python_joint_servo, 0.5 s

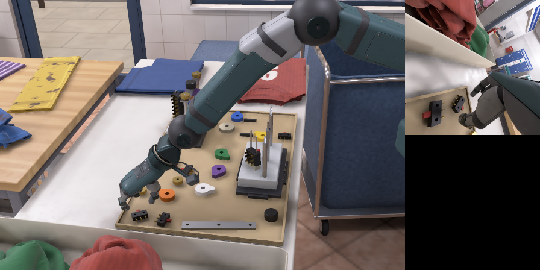R joints 32 60 79 0 -31, 649 -379 52, -5 -34 -94, 99 -14 0, 29, tips 15 16 124, 15 77 125, 7 44 74. Torso joints 695. Base. Camera 932 547 805, -38 -77 -52, -88 48 -5
arm.servo_j([0.565, 1.046, 1.378, -0.002, -0.542])
arm.gripper.move(0.029)
arm.move_thumb(0.015, 0.016, 0.124)
arm.move_index(0.015, 0.077, 0.125)
arm.move_middle(0.007, 0.044, 0.074)
torso.move(0.695)
base.move(0.000, 0.000, 0.000)

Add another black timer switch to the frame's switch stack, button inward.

arm.servo_j([0.564, 1.120, 1.317, -0.002, -0.494])
